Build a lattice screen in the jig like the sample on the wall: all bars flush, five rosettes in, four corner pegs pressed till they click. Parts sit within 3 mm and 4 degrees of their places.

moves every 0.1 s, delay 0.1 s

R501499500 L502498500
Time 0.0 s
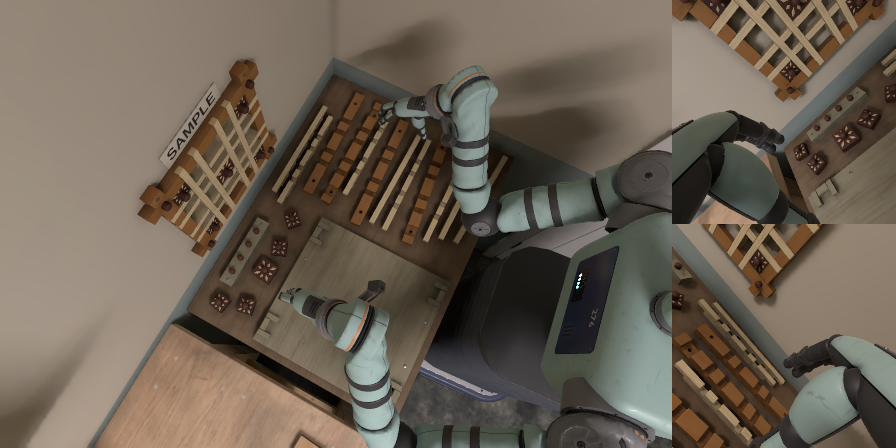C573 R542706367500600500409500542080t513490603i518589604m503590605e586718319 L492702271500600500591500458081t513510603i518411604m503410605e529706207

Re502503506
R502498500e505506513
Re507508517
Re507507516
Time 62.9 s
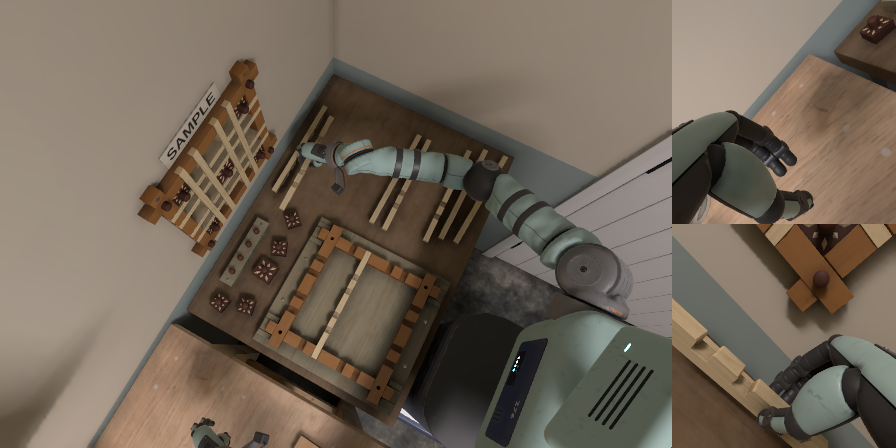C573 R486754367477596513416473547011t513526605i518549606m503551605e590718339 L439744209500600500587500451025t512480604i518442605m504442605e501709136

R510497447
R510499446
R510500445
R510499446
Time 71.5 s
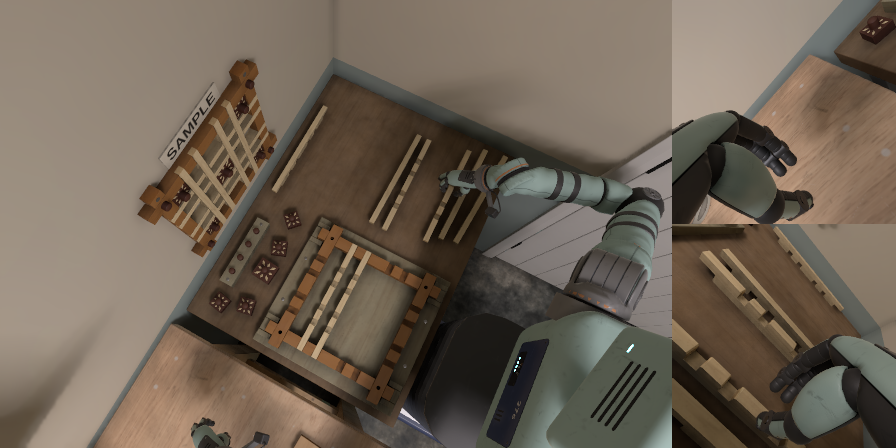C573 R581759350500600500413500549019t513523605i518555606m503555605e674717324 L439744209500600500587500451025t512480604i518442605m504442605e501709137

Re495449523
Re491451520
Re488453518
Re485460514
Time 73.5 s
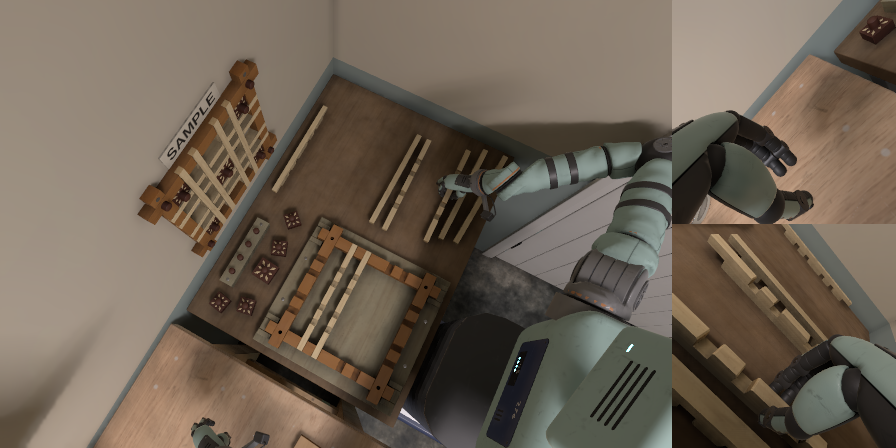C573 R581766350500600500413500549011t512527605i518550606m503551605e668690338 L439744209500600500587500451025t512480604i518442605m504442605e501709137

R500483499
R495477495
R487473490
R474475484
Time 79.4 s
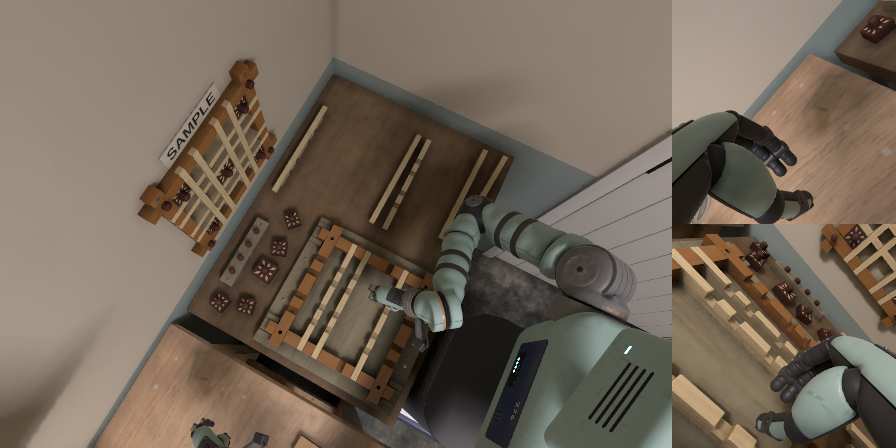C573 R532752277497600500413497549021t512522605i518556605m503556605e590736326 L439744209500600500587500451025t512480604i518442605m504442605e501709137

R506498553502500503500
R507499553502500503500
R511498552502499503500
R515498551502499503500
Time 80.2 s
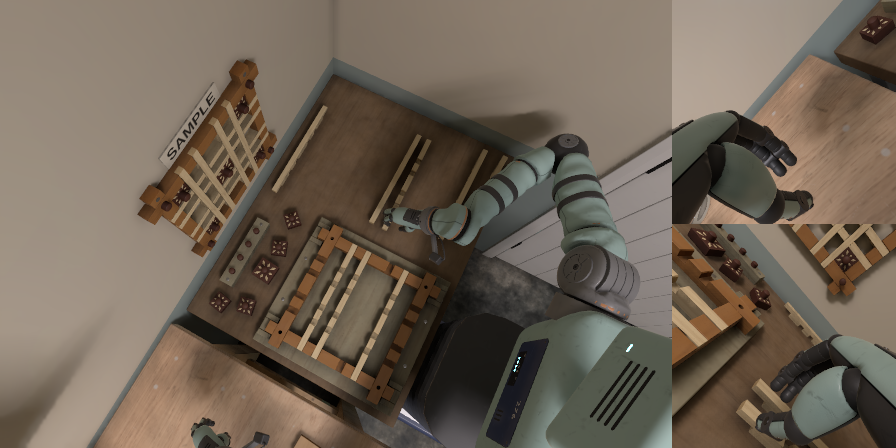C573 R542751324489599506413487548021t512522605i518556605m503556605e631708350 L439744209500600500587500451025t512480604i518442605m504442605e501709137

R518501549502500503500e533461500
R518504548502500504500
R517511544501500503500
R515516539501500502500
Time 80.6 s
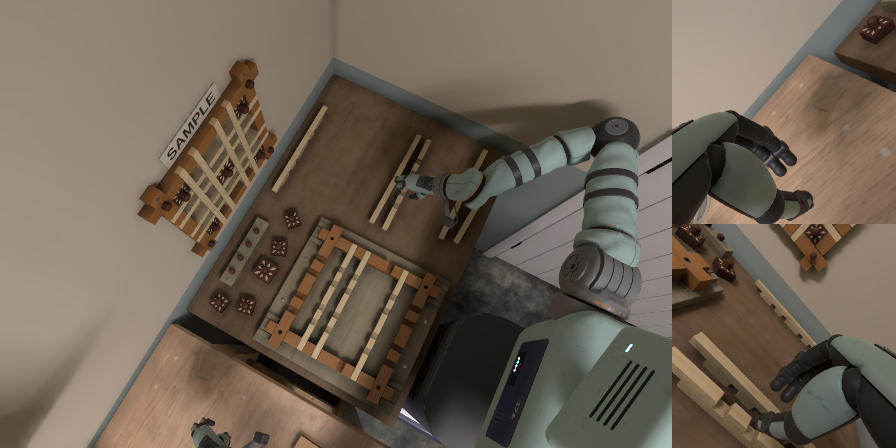C573 R550752346484598509414482547021t512522605i518556605m503556605e646690350 L439744209500600500587500451025t512480604i518442605m504442605e501709137

R510515526501500502500
R505510512
R502505504
hold
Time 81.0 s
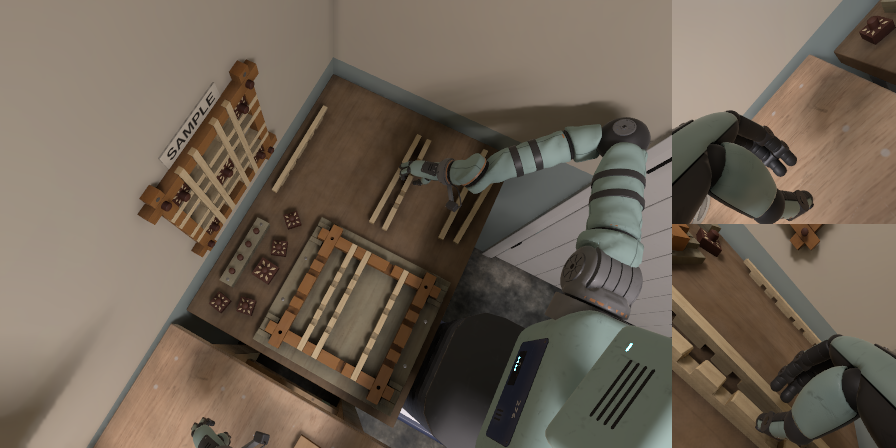C573 R555759358482598510414479546021t512522605i518556605m503556605e650689349 L439744210500600500587500451025t512480604i518442605m504442605e501709137

hold
R501498498
R501499498
R500505498
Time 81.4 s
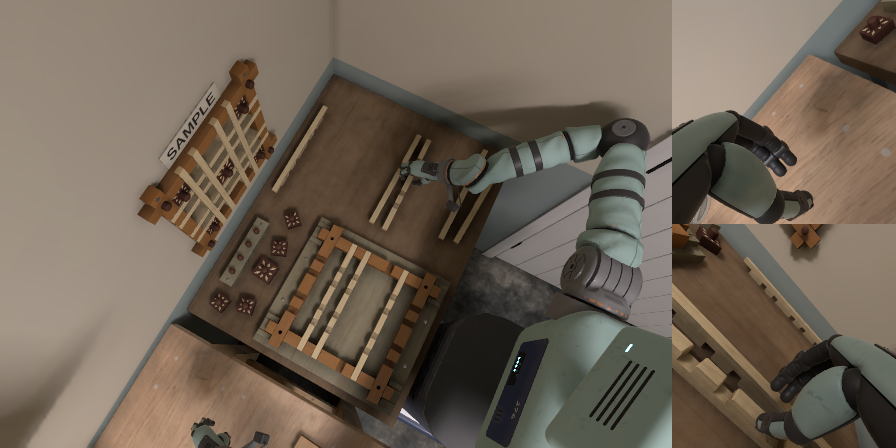C573 R555759358482598510414479547021t512522605i518556605m503556605e650689348 L439744209500600500587500451025t512480604i518442605m504442605e501709137

R499511498
R499512498
R500511499t501505499i500498500m500497500
R501506499t501507499i500496500m500495500
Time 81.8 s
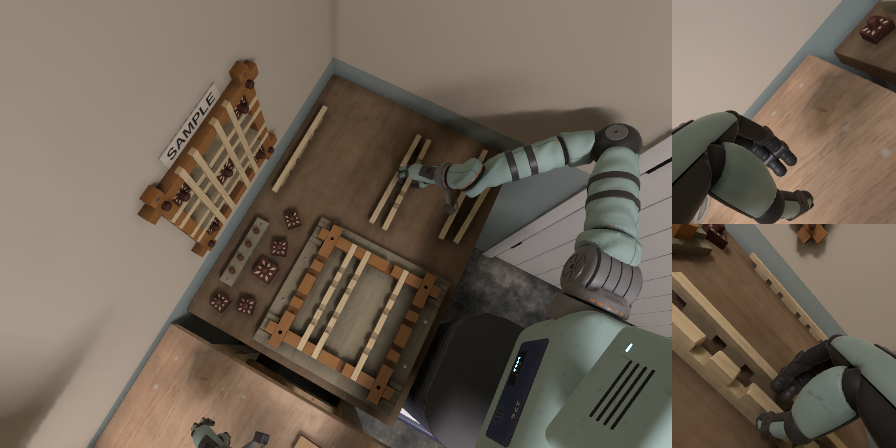C573 R554765358482598510414479547021t512522605i518556605m503556605e649694348 L439744209500600500587500451025t512480604i518442605m504442605e501709137

R501501499m500495500
Rt500504500i500496500m500495500
Rt500498500i500496500m500499500
Ri500496500m500500499
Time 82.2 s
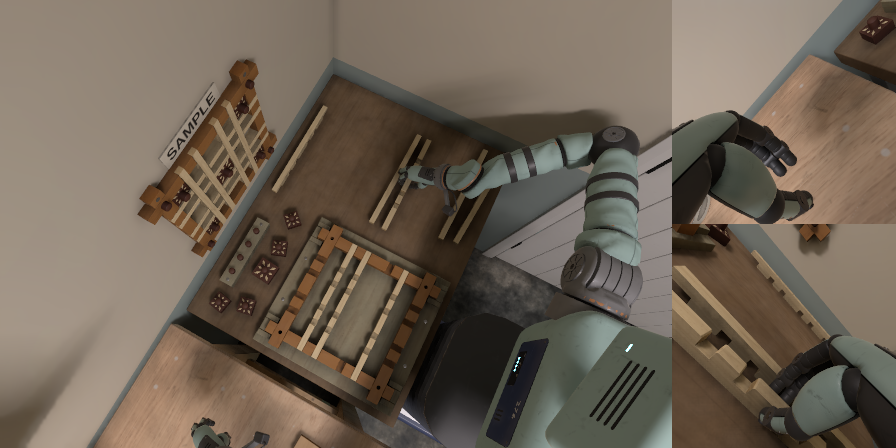C573 R554766358482598510414479547012t513527604i518552605m503552606e649696348 L439744209500600500587500451025t512480604i518442605m504442605e501709137

Rt500503499i499500500m500498499
hold
Ri500501500
R501494499
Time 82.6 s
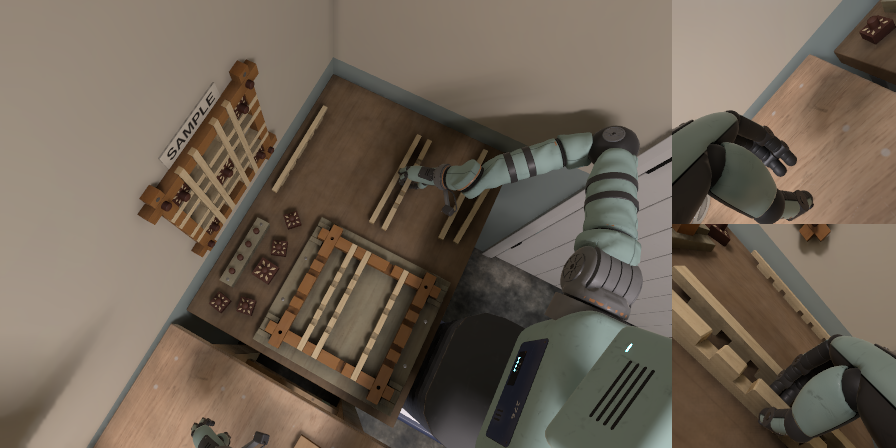C573 R554766358482598510414479547012t513527604i517552605m503551605e649696348 L439744209500600500587500451025t512480604i518442605m504442605e501709137

R501489499
R499481496
R496474491i500499499
R491474479
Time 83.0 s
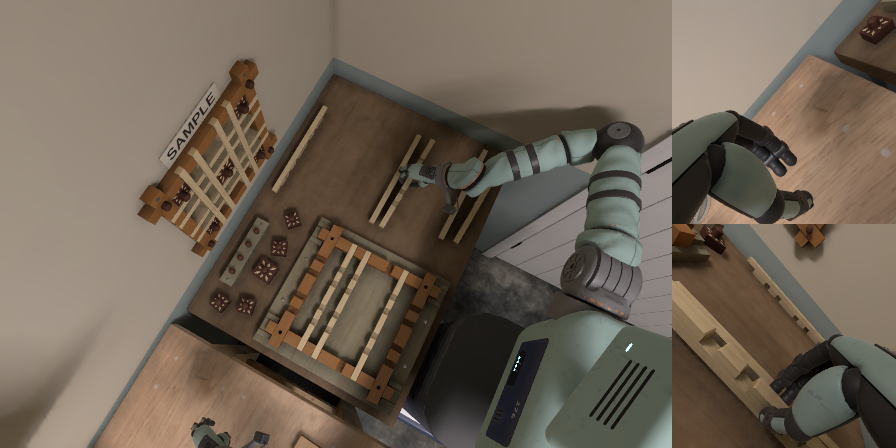C573 R554760357482598510414479547012t513527604i518552606m503551606e649692348 L439744210500600500587500451025t512480604i518442605m504442605e501709137

R485477467
R480484459
R478492454e473536502
R477496451e466543499
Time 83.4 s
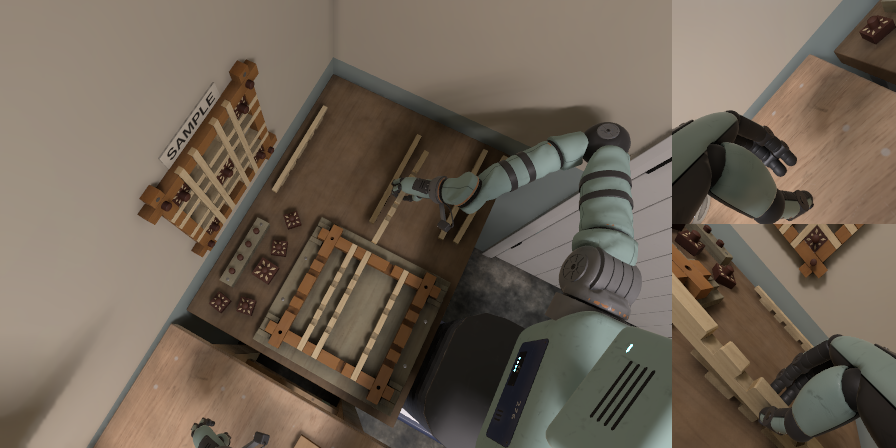C573 R546752342482598510414479547011t513527604i518552605m503551606e645695350 L439744209500600500587500451025t512480604i518442605m504442605e501709137

R477497451e460544495
R478498451e456543490
R480499450e454542485
R484499449e455540479
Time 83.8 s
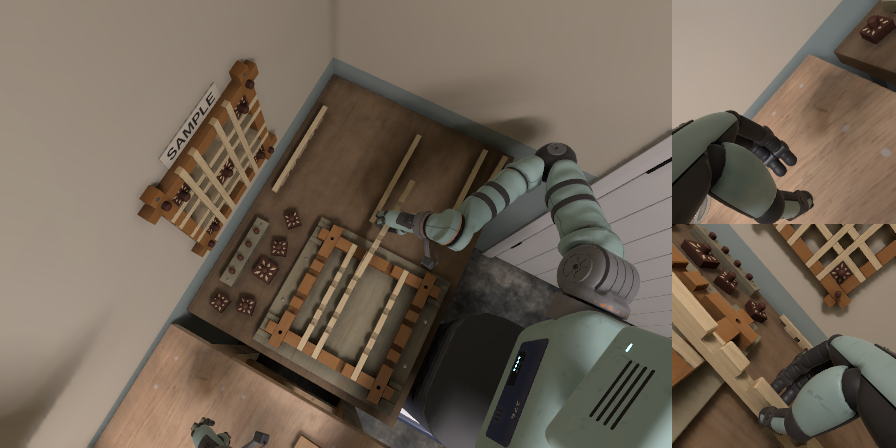C573 R535752320482598510414479547011t513527604i518552605m503551606e628714348 L439744209500600500587500451025t512480604i518442605m504442605e501709137

R487498448500501500500e456539473
R489498447e457537467
R490499447e460535461
R491500448e464532456
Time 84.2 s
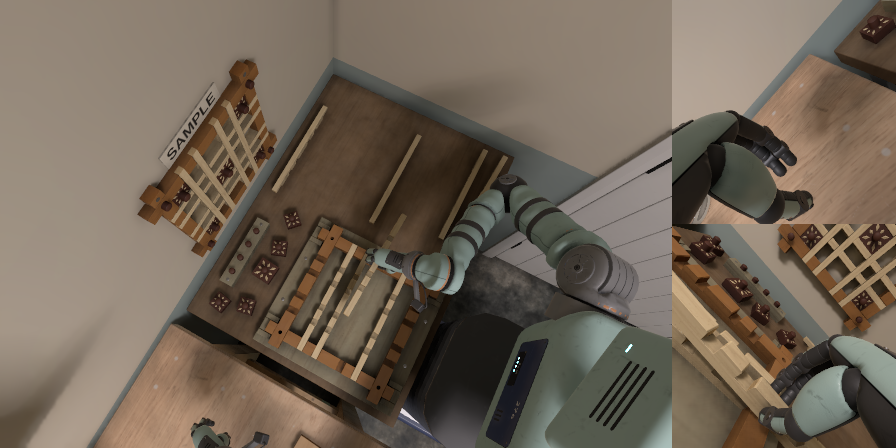C573 R529752300482598510415479548011t513527604i518552605m503551606e608732337 L439744209500600500587500451025t512480604i518442605m504442605e501709137

R491501448e467528453
R491503451e473522455
R492505457e479515461
R496506470e487507475
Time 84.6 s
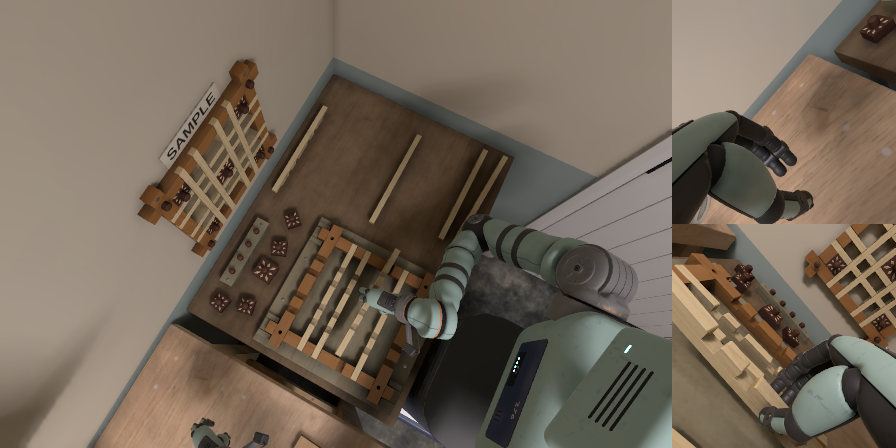C573 R523753275482598510415479548011t513527604i518552605m503551606e593745317 L439744209500600500587500451025t512480604i518442605m504442605e501709137

R499504485e494502489
R501501495e497500497
Re499499500
R501499501
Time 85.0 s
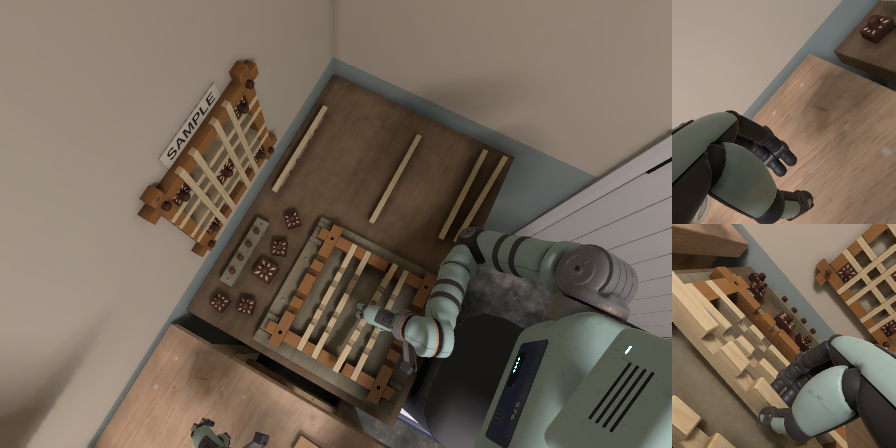C573 R522755268482598510415479548011t513527604i518552605m503551606e590747309 L439744209500600500587500451025t512480604i518442605m504442605e501709137

hold
R501499500500500499500
R501499501500497494500
R500500502500494489500
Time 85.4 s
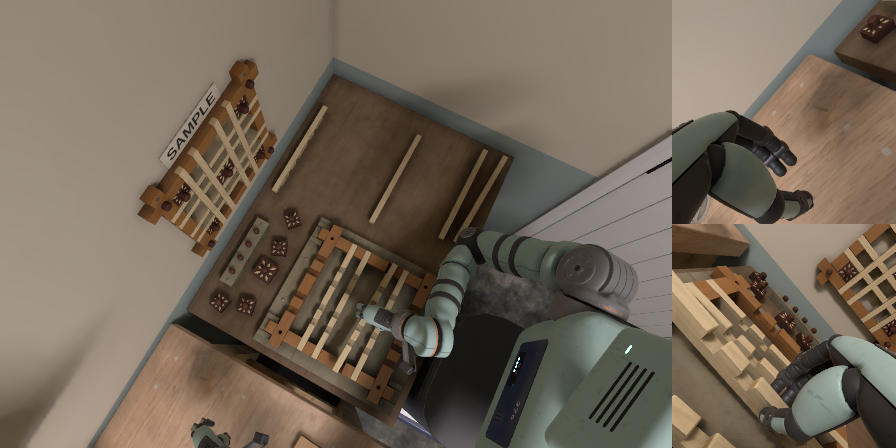C573 R522756269484598510414481547011t513527604i518552605m503551606e590747309 L439744209500600500587500451025t512480604i518442605m504442605e501709137

R500502501500496492500
R501505501
R502506501
R502505500
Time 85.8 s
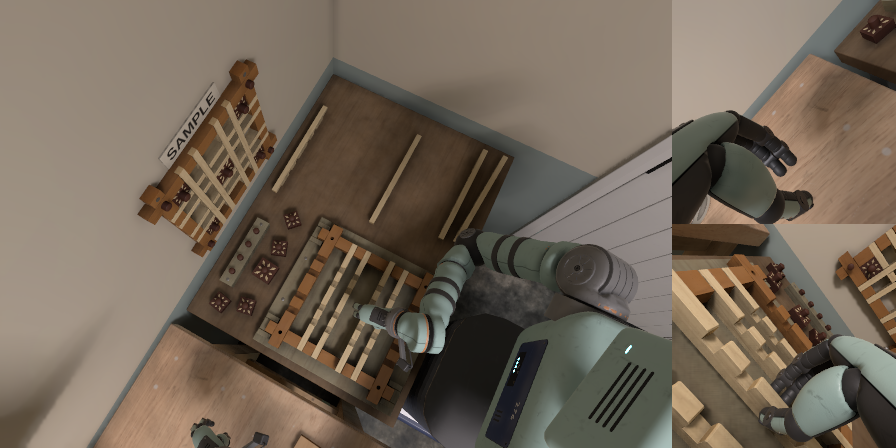C573 R522757269493599510410489543011t513527604i518552605m503551606e589747308 L439744209500600500587500451025t512480604i518442605m504442605e501709137

R501505500
R501506501
R501504501
Re497497503
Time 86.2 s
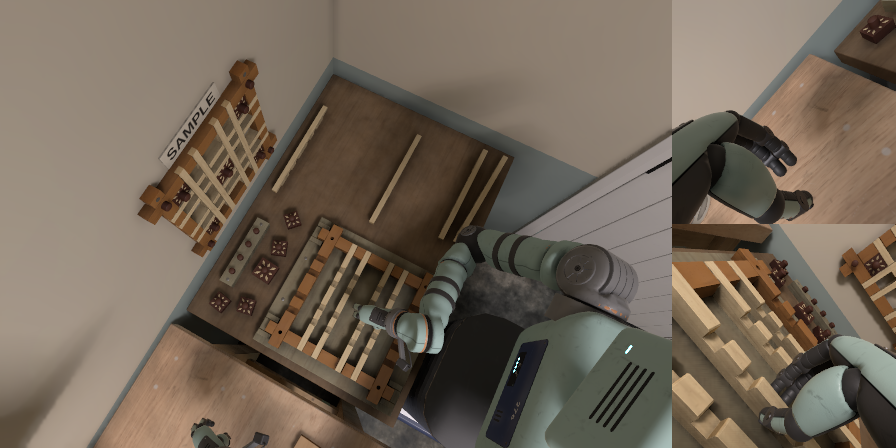C573 R522760269493599510410489543011t513527604i518552605m503551606e590746310 L439744209500600500587500451025t512480604i518442605m504442605e501709137

hold
hold
R501501500t500504499m500497499
R501503500t500508498i500496499m500496498
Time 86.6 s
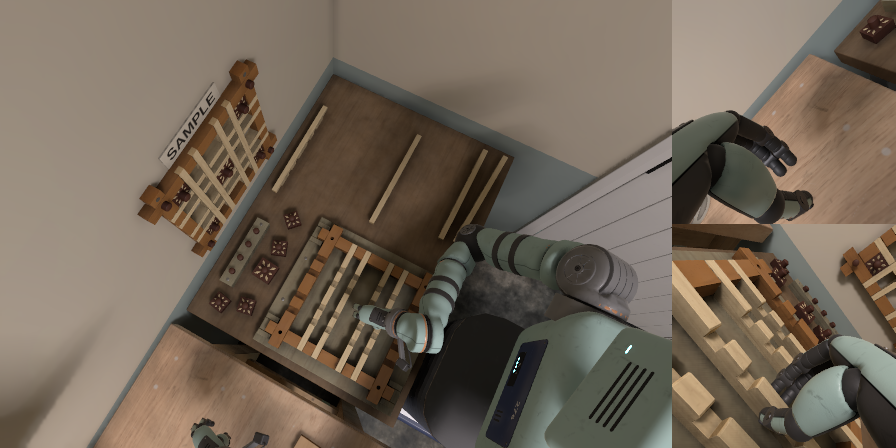C573 R522761269493599509410489543011t513527604i518552605m503551605e589746311 L439744209500600500587500451025t512480604i518442605m504442605e501709137

R501503500t501511497i500495499m500495498
R501502500t501508498i500496499m500497499
R501500501t500502500i500499500m500499500
Rt500499500i500501500m500501500
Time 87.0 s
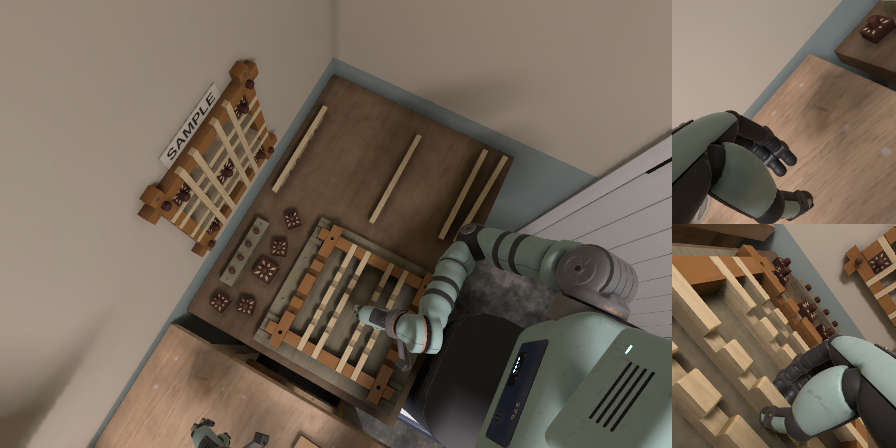C573 R522763269493599509410489543010t513528604i518551605m503550605e589746311 L439744209500600500587500451025t512480604i518442605m504442605e501709137

R501497501t500498500i500502500m500502500
R501496500t500498500i500503500m500503500
R502493500t500498500i500503500
R502489501i500501500
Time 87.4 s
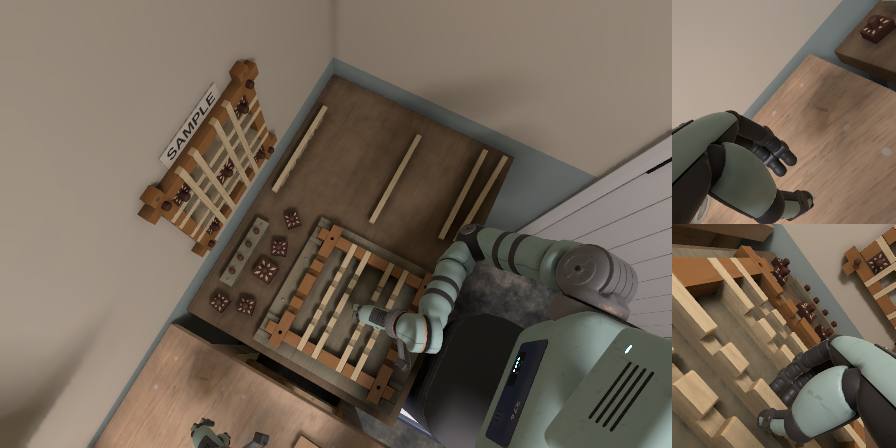C573 R522762269493599510410489543014t513525605i518553605m503552605e589746311 L439744209500600500587500451025t512480604i518442605m504442605e501709137

R503483507m500503500
R505478515t500499500i500501500e502500502
R508480528499501499500e508496515
R511486542e517491529
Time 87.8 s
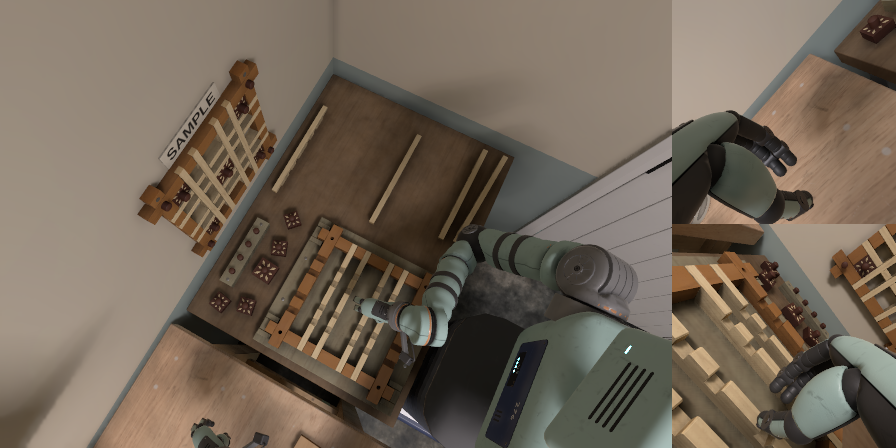C573 R523755272493599509410489543018t513524605i518554605m503555605e590746310 L439744209500600500587500451025t512480604i518442605m504442605e501709137

R513492550499501499500e524486539
R514496552498502499500m501500500e529481542
R513498553499502499500
R513498553499501499500
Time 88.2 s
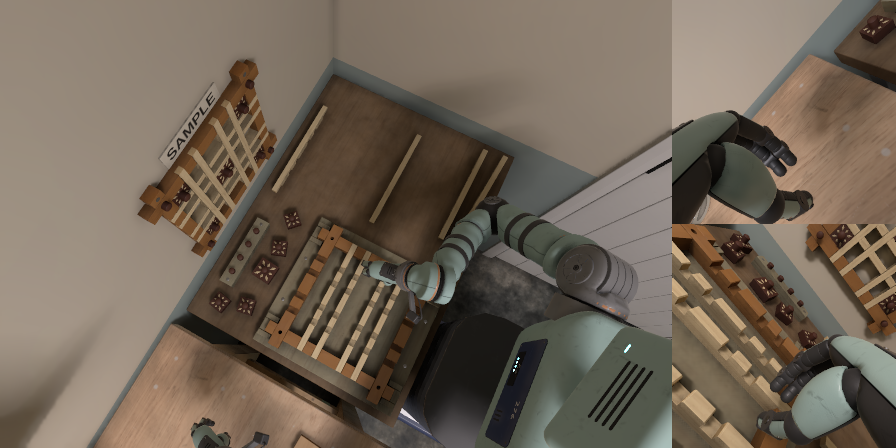C573 R529752295495600506411492545019t512524605i518555605m503556605e601741326 L439744209500600500587500451025t512480604i518442605m504442605e501709137

R514498552499501498500
R514498552499502499500
R513499553499502499500
R513499553499501499500
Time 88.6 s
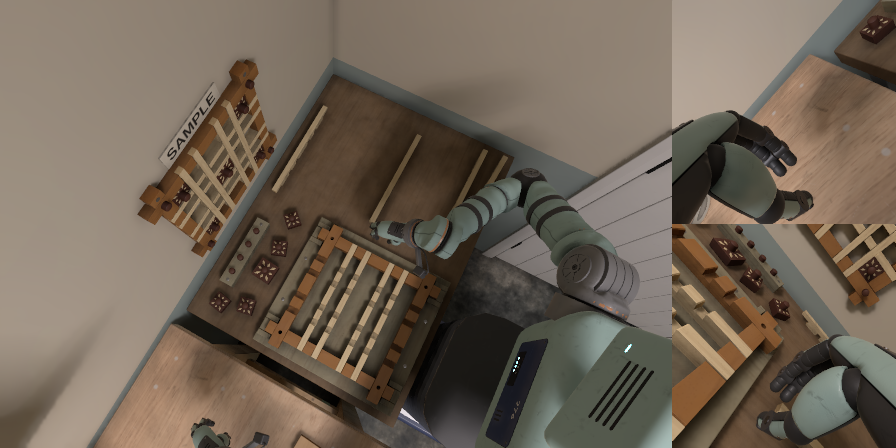C573 R534751316496600505412495547019t512523605i518555605m504556605e618730340 L439744209500600500587500451025t512480604i518442605m504442605e501709137

R514499552499501499500
R514499552498502499500
R513501552
R513505550499501499500
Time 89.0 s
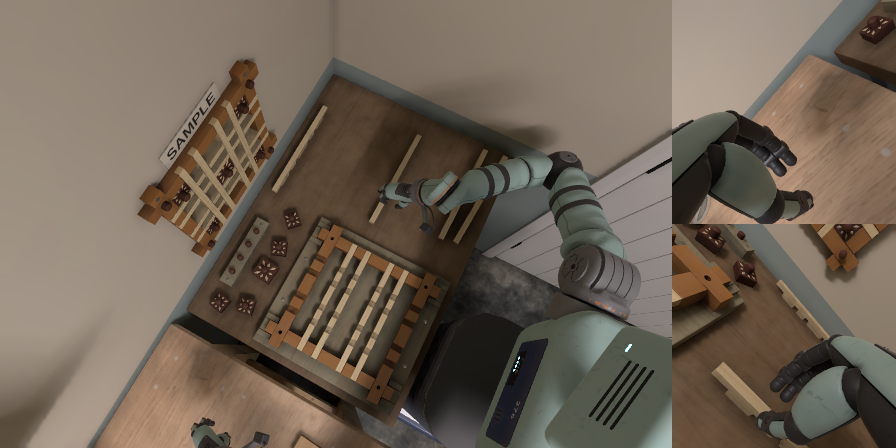C573 R540752339499600502412498548019t512523605i518555605m504556605e633719345 L439744209500600500587500451025t512480604i518442605m504442605e501709137

R512511546499501499500
R510516539
R507514526500501500500
R504510512
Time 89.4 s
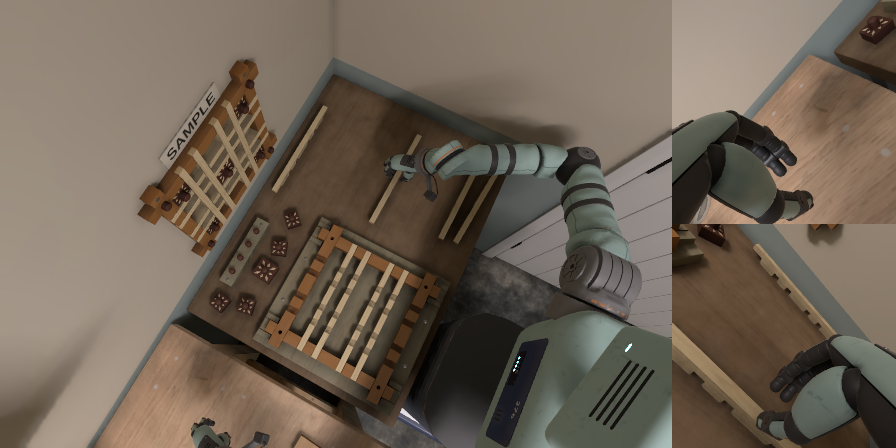C573 R546757361500600500413500549019t512523605i518555605m504556605e641715346 L439744209500600500587500451025t512480604i518442605m504442605e501709137

R502505504
hold
hold
R501498499
hold
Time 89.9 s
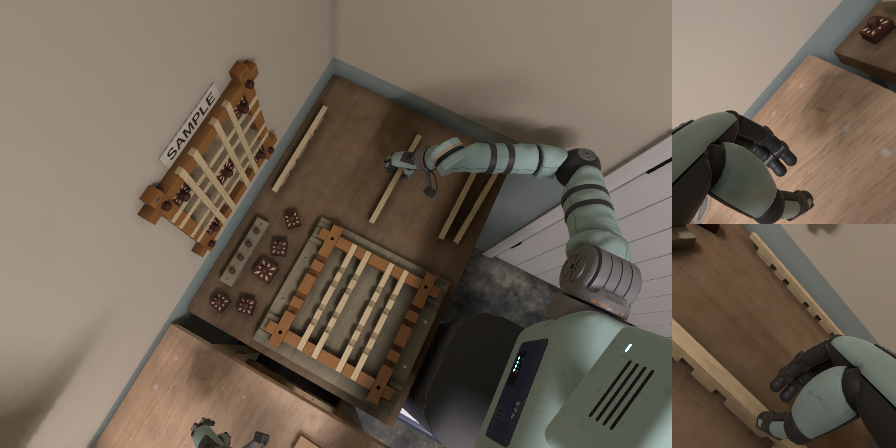C573 R547760363500600500413500550019t512523605i518555605m504556605e641715345 L439744209500600500587500451025t512480604i518442605m504442605e501709137

R500498499
R500498498
hold
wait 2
R501505499
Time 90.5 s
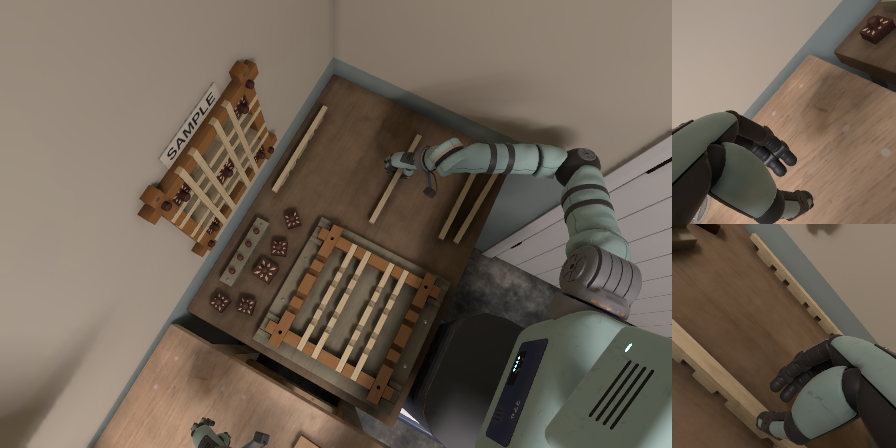C573 R546759363500600500413500550019t512523605i518555605m504556605e641715345 L439744209500600500587500451025t512480604i518442605m504442605e501709137

R501512499500501499500
R500513499
R500511499t500503500i500499500m500497500
R501507499t500505500i500496500m500495500
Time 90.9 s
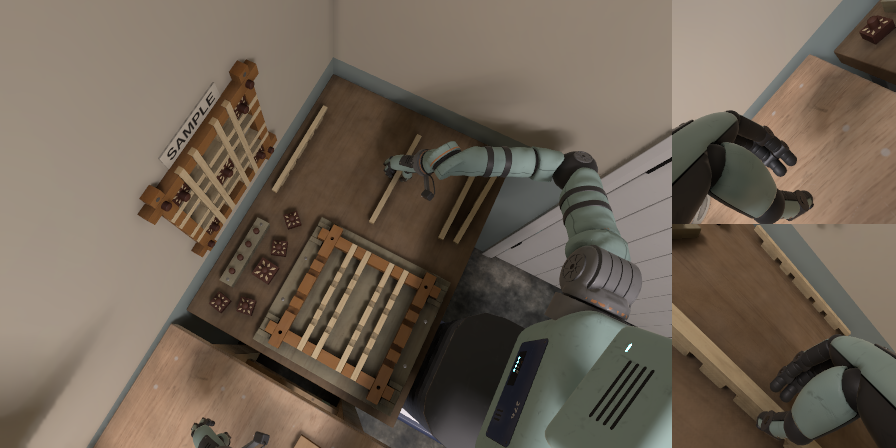C573 R546764362501600500414501551019t512523605i518555605m504556605e640718344 L439744209500600500587500451025t512480604i518442605m504442605e501709137

Rt500505500m500495500
Rt500505500i500496500m500495500
Rt500500499i500496501m500499500
Rt500502499i499500500m500499499
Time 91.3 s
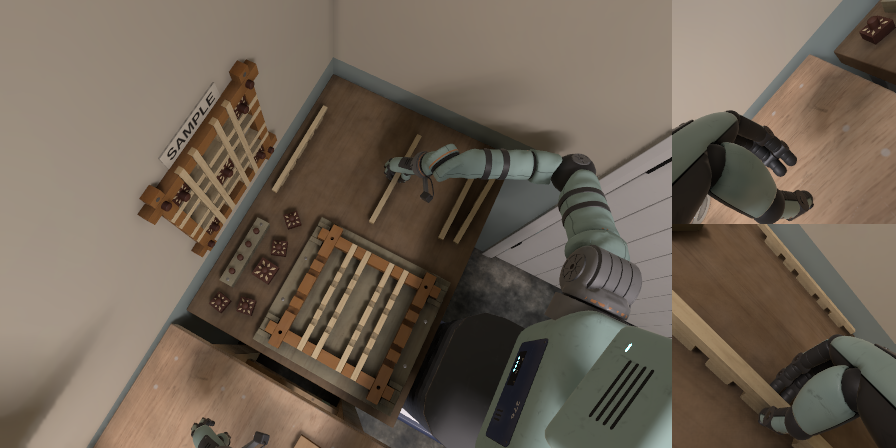C573 R546766362501600500414501551012t513527605i518552605m504552606e640719343 L439744209500600500587500451025t512480604i518442605m504442605e501709137

Rt500504499m500498499
hold
Ri500499499
R501495500
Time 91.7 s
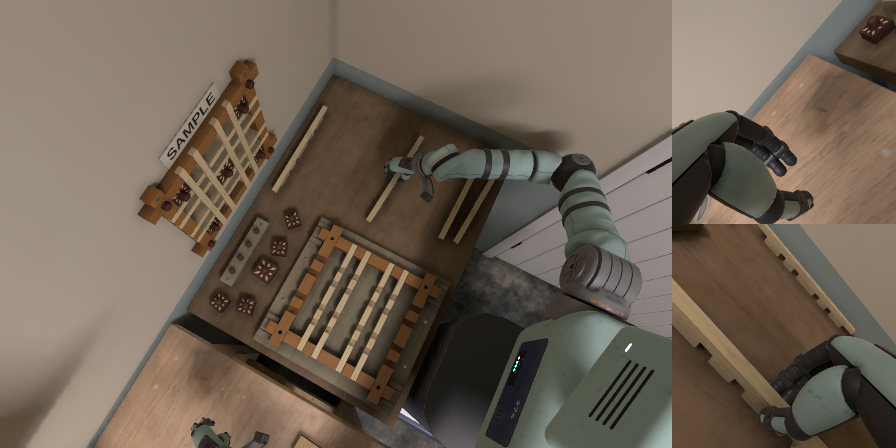C573 R546766362501600500414501551011t513528605i517552605m504551606e640719343 L439744209500600500587500451025t512480604i518442605m504442605e501709137

R501490499
R500483497500498500500
R499478494500496500500
R497477487500492500500
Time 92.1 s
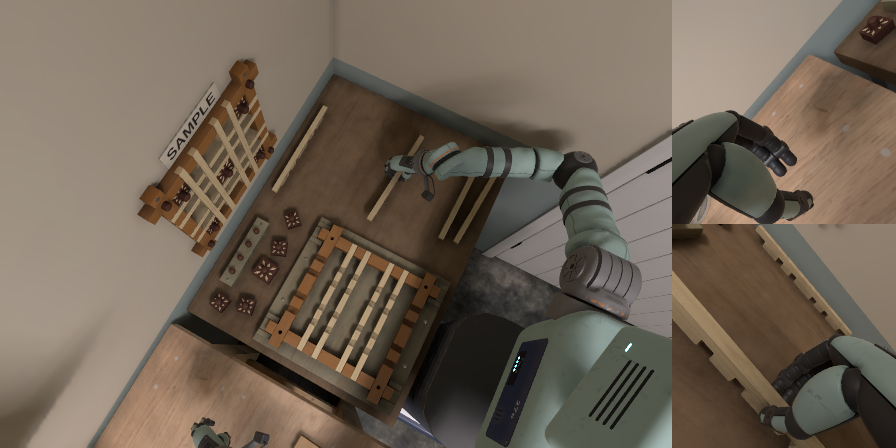C573 R546762362501600500413501549011t513528605i517552605m504551606e641717345 L439744209500600500587500451025t512480604i518442605m504442605e501709137

R495478480500488500500
R494482474500485500500
R493488470500482500500e493500501
R492492469500481500500
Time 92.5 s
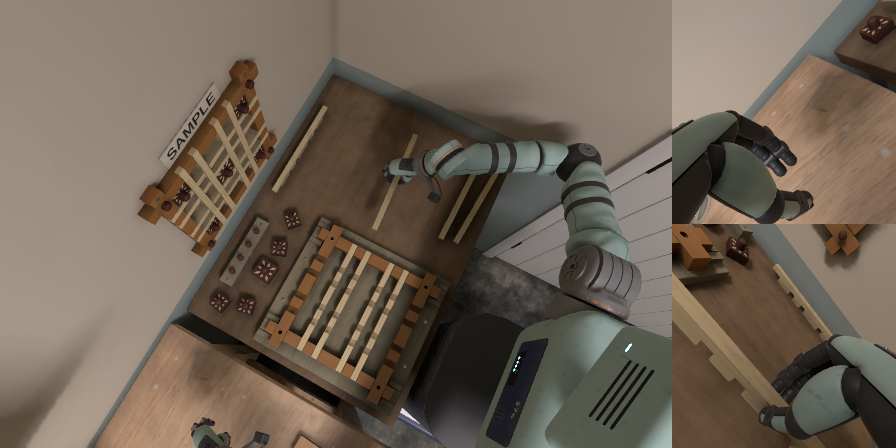C573 R544754354501600501406500534011t513528605i517552605m504551606e640712347 L439744209500600500587500451025t512480604i518442605m504442605e501709137

R492495469499481500500
R492498469499481500500
R492498469499481501500
R492499469499481500500
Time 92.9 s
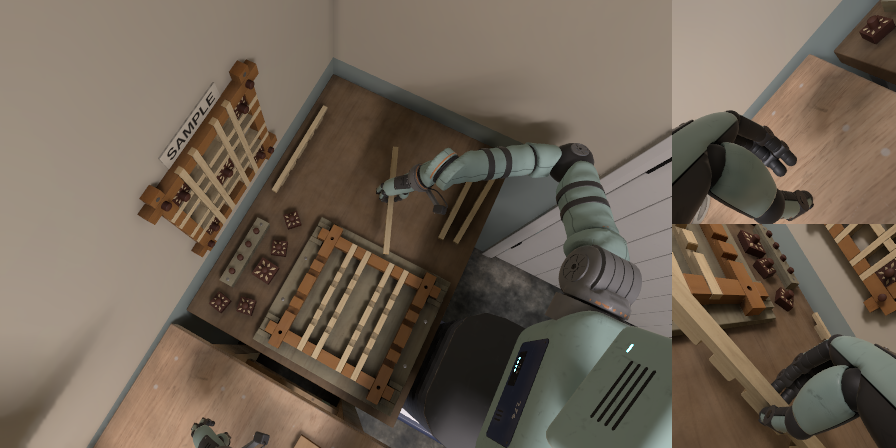C573 R540752340501600501400501505011t513528605i517552605m504551606e636713347 L439744209500600500587500451025t512480604i518442605m504442605e501709137

R492499469500481500500
R492498469500481500500
R492498469499481500500
R492498469499481500500e479510497
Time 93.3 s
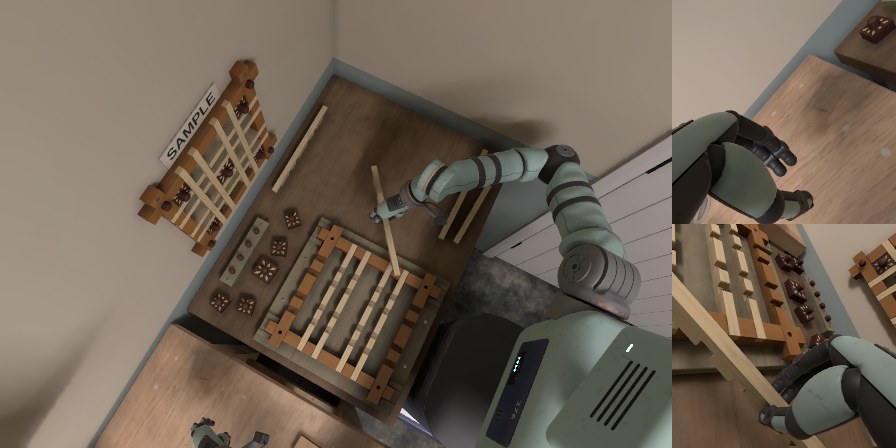C573 R535752327501600501403501476011t513528605i517552605m504551606e629715347 L439744209500600500587500451025t512480604i518442605m504442605e501709137

R492498469500481500500
R493499470500481500500
R493499470499481500500
R492499469499481500500
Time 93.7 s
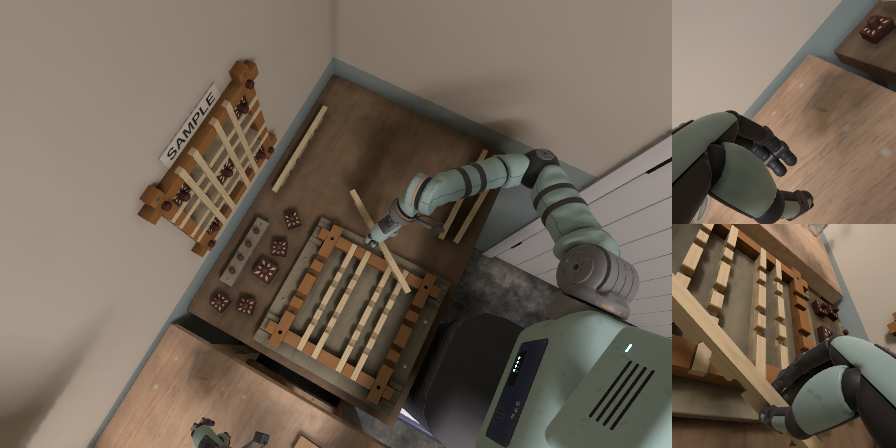C573 R531752313500600501414501449011t513528605i517552605m504551606e619719346 L439744209500600500587500451025t512480604i518442605m504442605e501709137

R492499469500481500500
R492500469500482500500
R493502470500482500500
R494504473500483500500
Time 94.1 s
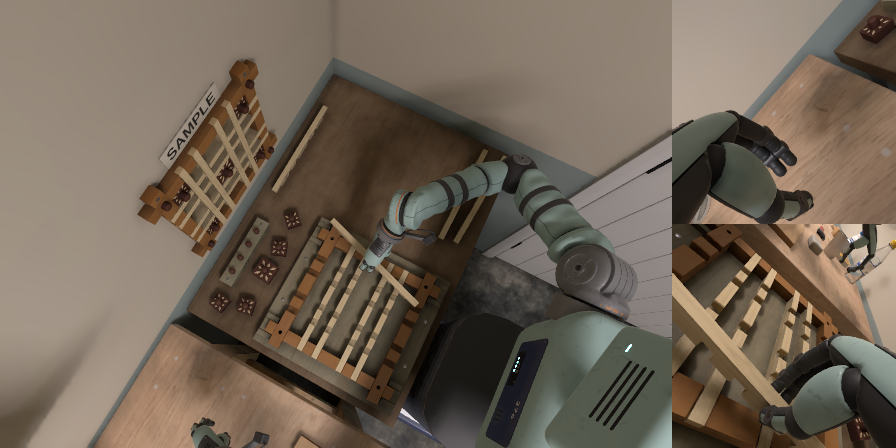C573 R527753300500600501432501426011t513528605i517552605m504551606e608721344 L439744209500600500587500451025t512480604i518442605m504442605e501709137

R495504477499486500500e480509488
R497503484499491500500
R499503492500495501500
hold
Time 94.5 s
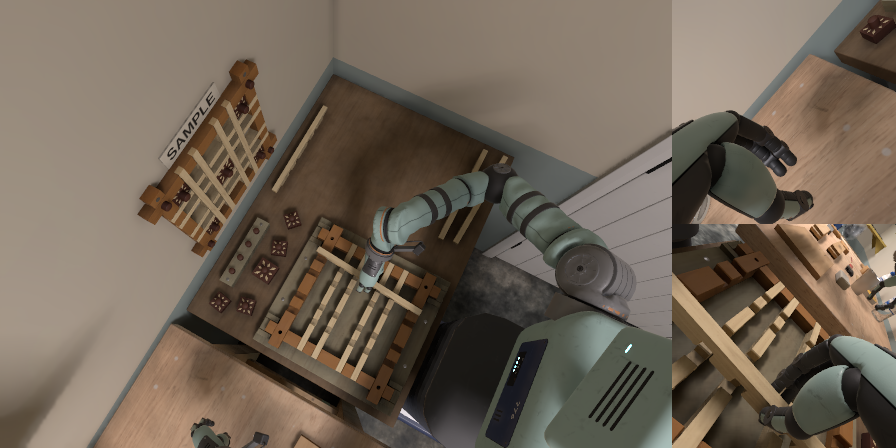C573 R524755290501600501449501414011t513528605i517552605m504551606e599724340 L439744209500600500587500451025t512480604i518442605m504442605e501709137

R501499500
hold
hold
hold
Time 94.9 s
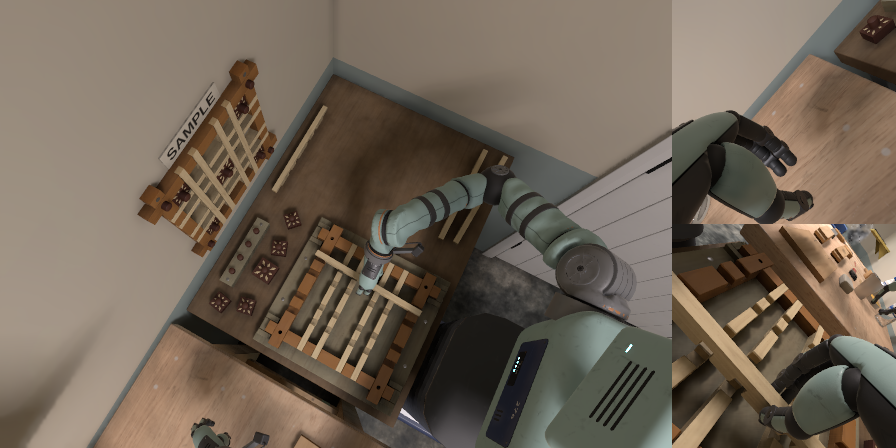C573 R524756289500600501451501413011t513528605i517552605m504551606e598724339 L439744209500600500587500451025t512480604i518442605m504442605e501709137

hold
R502499501
hold
hold
hold
